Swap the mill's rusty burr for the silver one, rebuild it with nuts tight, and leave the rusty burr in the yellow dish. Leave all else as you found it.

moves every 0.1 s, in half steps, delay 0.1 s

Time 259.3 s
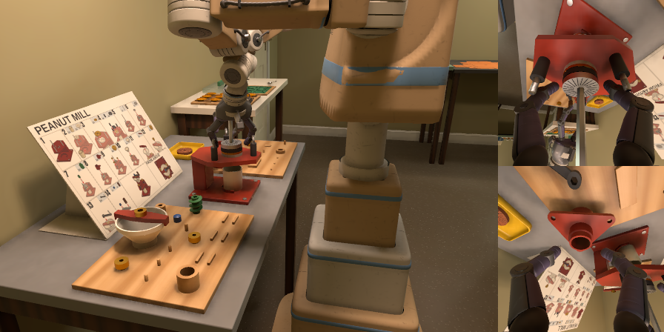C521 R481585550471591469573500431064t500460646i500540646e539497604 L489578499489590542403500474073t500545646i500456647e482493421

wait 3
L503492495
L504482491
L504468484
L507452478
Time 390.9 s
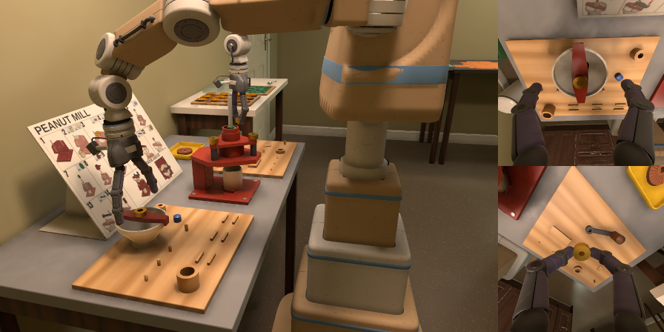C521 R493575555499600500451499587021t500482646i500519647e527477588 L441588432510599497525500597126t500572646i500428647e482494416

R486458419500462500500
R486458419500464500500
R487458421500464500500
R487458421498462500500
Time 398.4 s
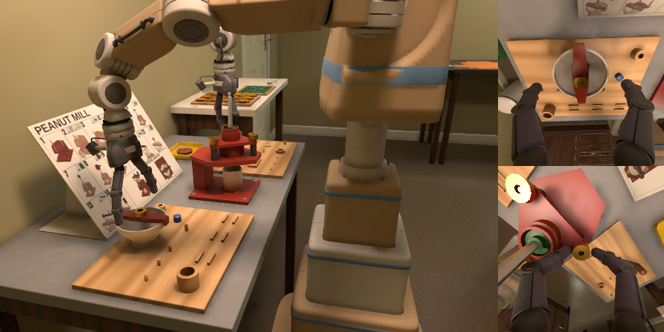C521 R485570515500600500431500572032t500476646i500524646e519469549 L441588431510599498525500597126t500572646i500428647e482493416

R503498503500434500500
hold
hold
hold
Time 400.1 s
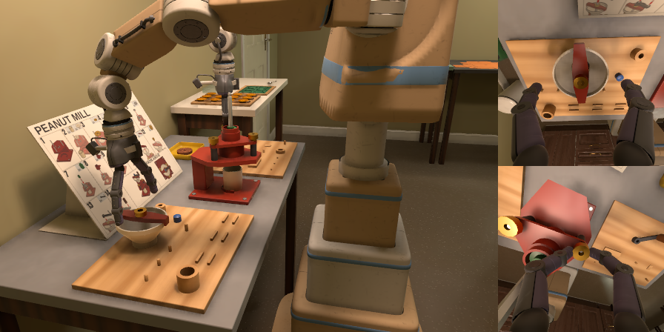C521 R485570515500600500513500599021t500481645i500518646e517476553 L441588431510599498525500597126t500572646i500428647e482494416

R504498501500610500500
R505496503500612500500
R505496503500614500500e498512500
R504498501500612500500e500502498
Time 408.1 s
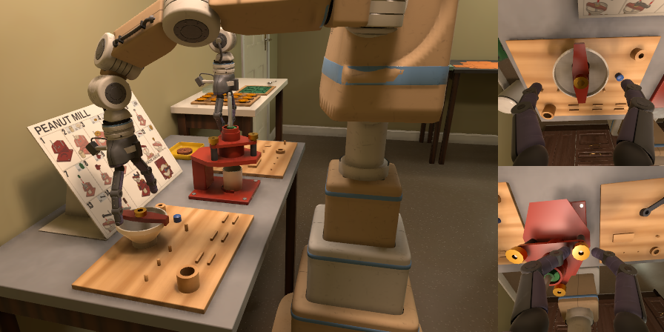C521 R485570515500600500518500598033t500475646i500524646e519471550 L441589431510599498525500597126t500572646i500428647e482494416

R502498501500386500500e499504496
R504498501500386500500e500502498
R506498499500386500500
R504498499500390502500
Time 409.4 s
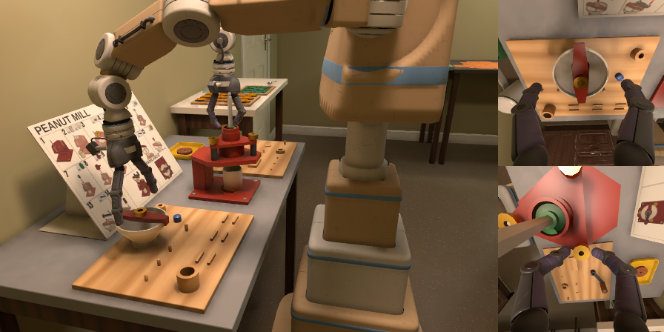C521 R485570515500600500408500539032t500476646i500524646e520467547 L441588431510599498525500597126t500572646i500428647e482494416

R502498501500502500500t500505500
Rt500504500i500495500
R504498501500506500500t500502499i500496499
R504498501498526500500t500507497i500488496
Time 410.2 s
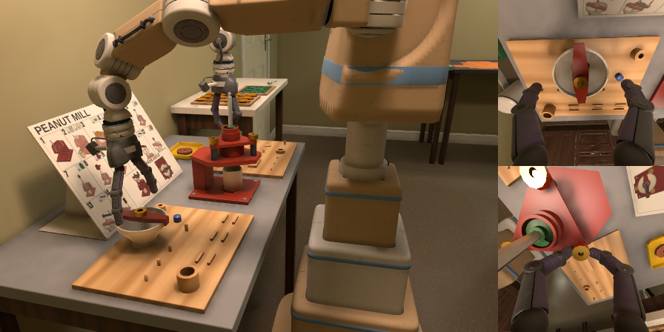C521 R485570515500600500444500583022t500481645i500519646e519471550 L441589431510599498525500597126t500572646i500428647e482494416

R502496501500610500500
R504496501500614500500
R504498501500612500500
R504498501500612500500
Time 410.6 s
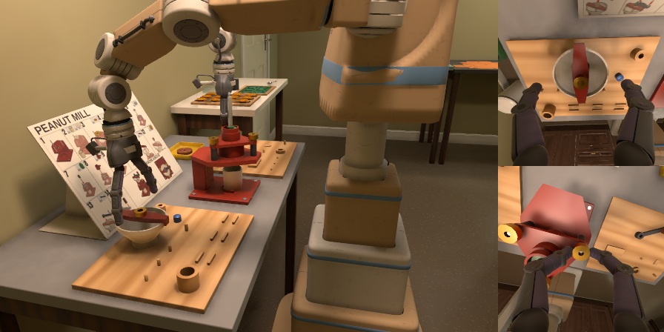C521 R485571515500600500523500597022t500481645i500519646e517476553 L441588431510599498525500597126t500572646i500428647e482494416

R504496501500610500500
R502496501500612500500
R504498501500612500500e498514499
R504496501500610500500e500502498
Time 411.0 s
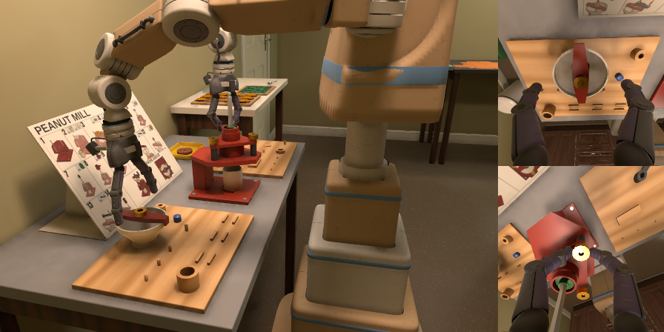C521 R485571515500600500588500548022t500481645i500519646e516480555 L441588431510599498525500597126t500572646i500428647e482494416

R504496501500612500500e500500492
R504498501500612500500e499504496
R504496501500612500500e499502496
R502496501500612500500e499504496
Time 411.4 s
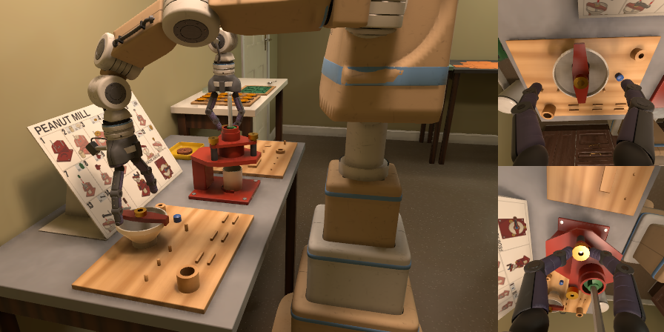C521 R485571515500600500591500459022t500481645i500519646e516480555 L441588431510599498525500597126t500572646i500428647e482493416

R504498501500606500500e501498494
R504496501500566500500
R504496501500524500500
hold
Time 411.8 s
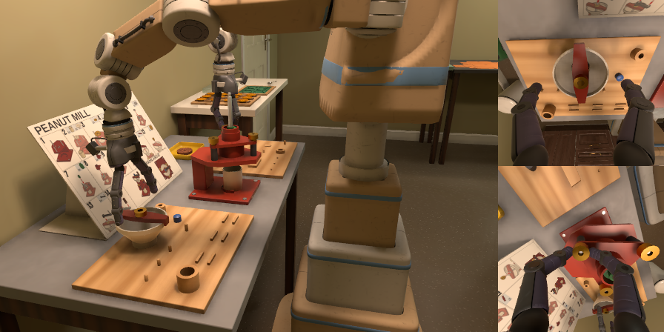C521 R485571515500600500568500426022t500481645i500519646e517480554 L441588431510599498525500597126t500572646i500428647e482494416

hold
R502496501500498500500t500510497i500485495
R502496501500492500500t500503499i500495499
R504496501498474500500t500499500i500501500
R504498501498452500500t500497500i500503500
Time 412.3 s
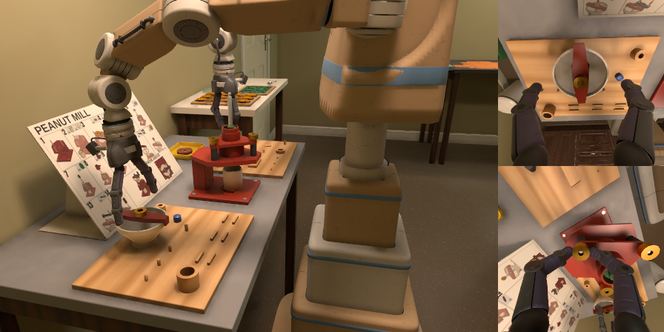C521 R485570515500600500571500430023t500480646i500519646e517479554 L441588431510599498525500597126t500572646i500428647e482494416

R503498503500424500500t500497500i500504500
R502498501500400500500i500503500
R502498501500388500500
R502496501500388502500t500499500i500502500e506472482
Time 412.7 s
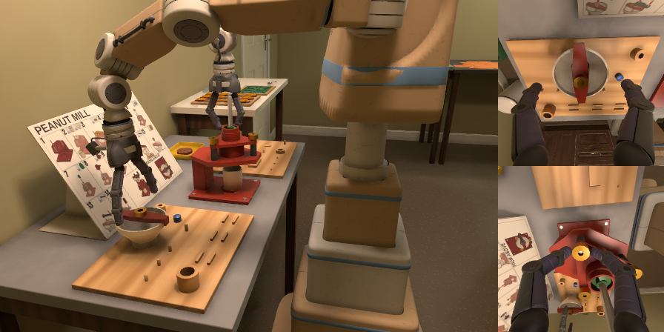C521 R485571515500600500599500483029t500477646i500523646e517476553 L441588431510599498525500597126t500572646i500428647e482494416

R505496503500386502500t500499500
R505496503500390500500t500499500
R503498503500388500500t500499500e501498494
R502498501500388500500e499504496
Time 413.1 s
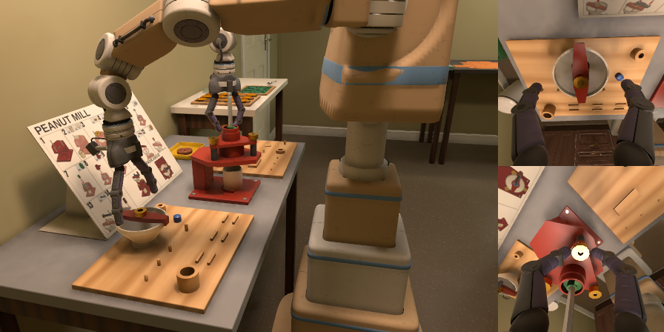C521 R485570515500600500578500562032t500476646i500524646e518471550 L441588431510599498525500597126t500572646i500428647e482494416

R502498501500388500500e498508499
R502498501500388500500
R502498501500386500500e501498496
R504496501500390500500e498506500
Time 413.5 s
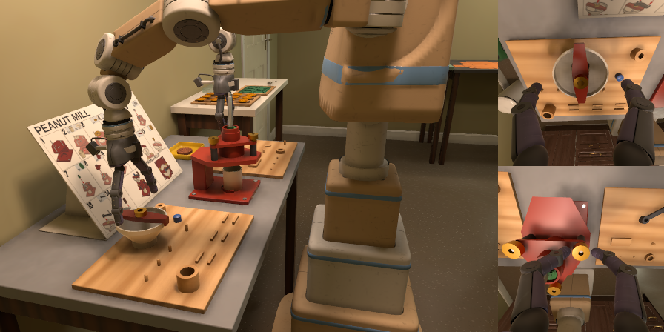C521 R485571515500600500507500600033t500475646i500524646e519471550 L441588431510599498525500597126t500572646i500428647e482494416

R504498501500388500500e499506502
R506500499500388500500t500498501e499504496
R504498499500388500500
R502496501500398500500
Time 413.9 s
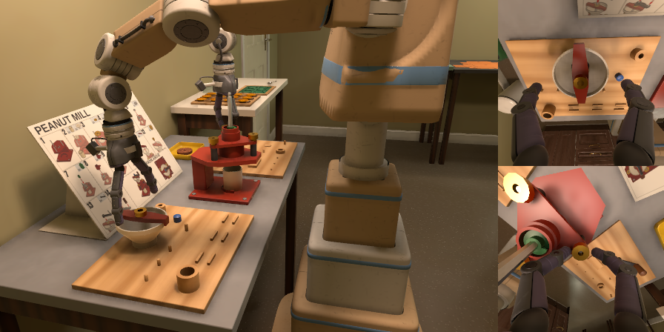C521 R485571515500600500430500572033t500475646i500524646e519470549 L441588431510599498525500597126t500572646i500428647e482494416

R503496503500436500500
R503498503500476500500
hold
hold
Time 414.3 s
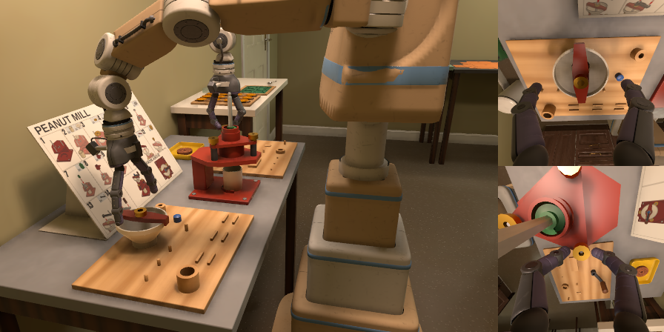C521 R485571515500600500408500539033t500475646i500524646e519468548 L441588431510599498525500597126t500572646i500428647e482494416

Rt500506500i500496501
R504498501498502500500
R504498501498504500500t500506499i500495500
R502496501500508500500t500506500i500494500
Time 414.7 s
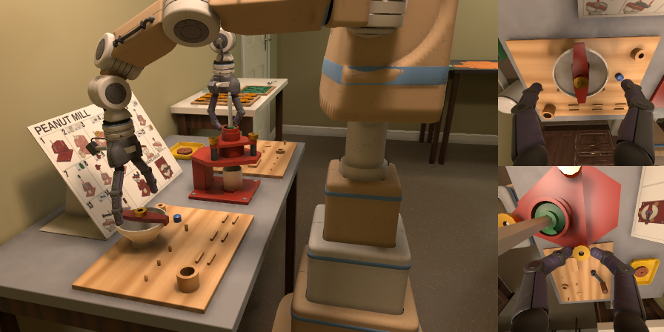C521 R485571515500600500409500541025t500480646i500521647e519468549 L441588431510599498525500597126t500572646i500428647e482494416

R502496501500526500500t500502499i500497499
R502498501500548500500t500507498i500490497
R502498501500576500500t500512495i500482493
R502498501500600500500t500515494i500478491
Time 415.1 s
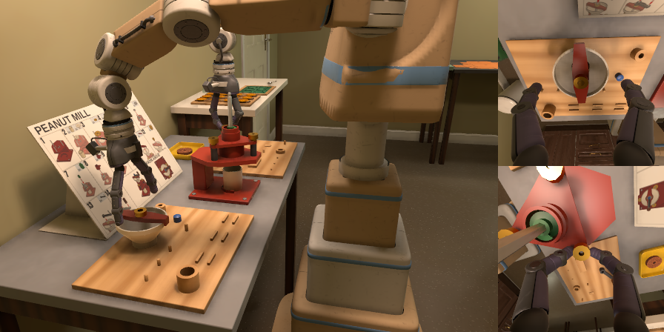C521 R485571515500600500428500569021t500481646i500519647e519471550 L441588431510599498525500597126t500572646i500428647e482494416

R502498501500610500500
R502496501500612502500t500515494
R503496503500612500500
R505498503500614500500
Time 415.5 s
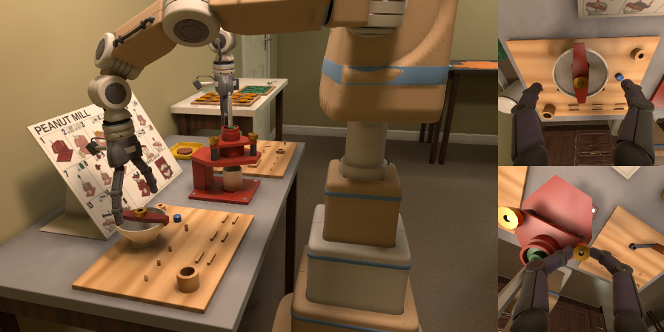C521 R485571515500600499512501599020t500482646i500519647e517476553 L441588431510599498525500597126t500572646i500428647e482494416

R505498503500612500500
R502496501500612500500
R505498503500614500500e498514499
R505498503500614500500
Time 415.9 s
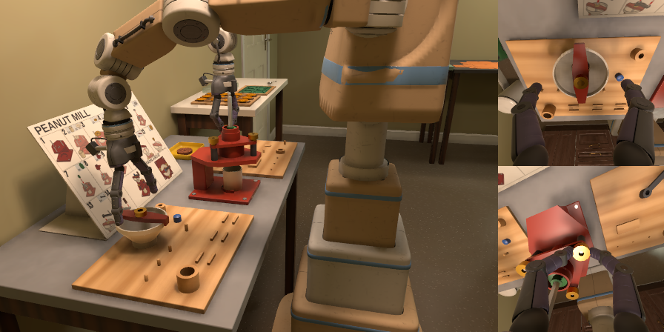C521 R485571515500600500575500566020t500482646i500518646e516480555 L441588431510599498525500597126t500572646i500428647e482494416

R504496501500614500500e499504496
R504496501500610500500e500496492
R504498501500612500500e500498492
R504498501500610500500e501498494
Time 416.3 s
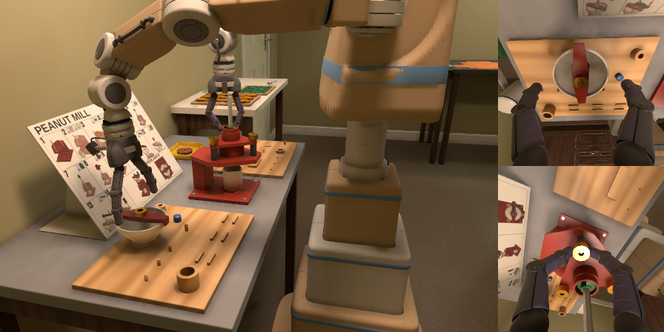C521 R485571515500600500599500488020t500482646i500518646e516480555 L441589431510599498525500597126t500572646i500428647e482494416

R504496501500612500500
R504496501500604500500e499504496
R504498501498568500500
hold
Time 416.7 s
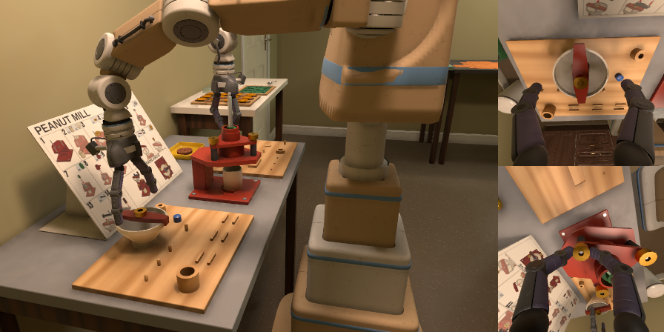C521 R485571515499600500568500426020t500482646i500518646e516481555 L441588431510599498525500597126t500572646i500428647e482494416

hold
hold
R504496501500498500500t500508497i500489496
R504496501500492500500t500499500i500499500
R504496501500474500500t500498500i500502500
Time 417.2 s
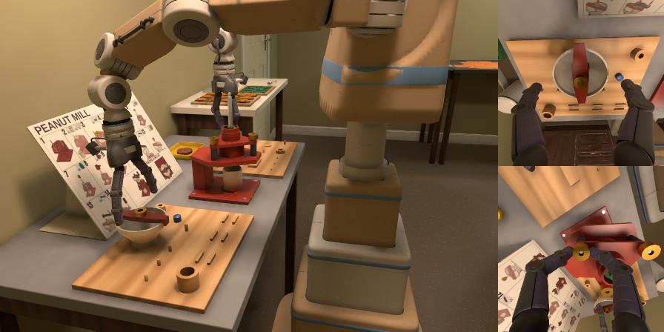C521 R485571515499600500569500427021t500481646i500519647e516480555 L441588431510599498525500597126t500572646i500428647e482494416

R502498501500452500500t500496500i500504500
R502498501500422500500t500495500i500506500
R502498501500398500500
R502496501500392500500i500503500e505474486
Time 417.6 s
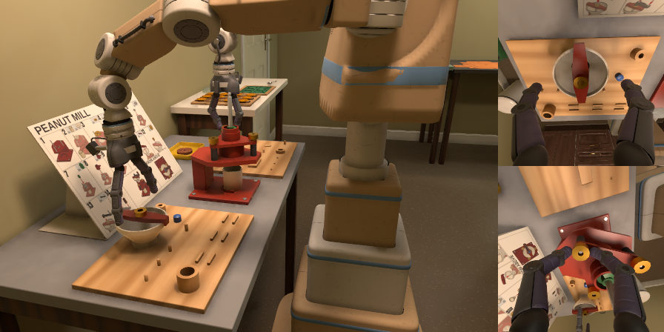C521 R485571515500600500593500464031t500476646i500523647e517478553 L441588431510599498525500597126t500572646i500428647e482494416

R503496503500390500500
R505496503500386500500
R504498501500386500500
R502498501500388502500e504488491
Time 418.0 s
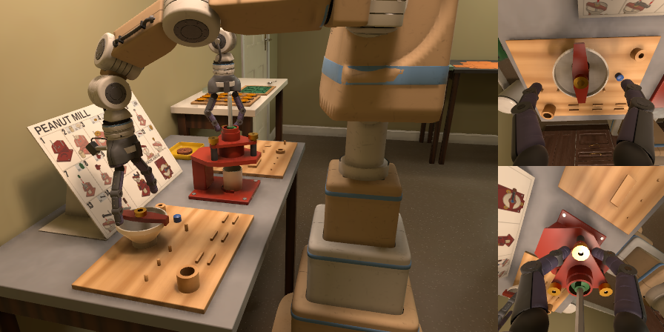C521 R485571515500600500590500545034t500475646i500525647e518472551 L441588431510599498525500597126t500572646i500428647e482494416

R502498501500388500500e501498498
R502496501500388500500e498506500
R502498501500388500500
R502498501498386500500e500502498
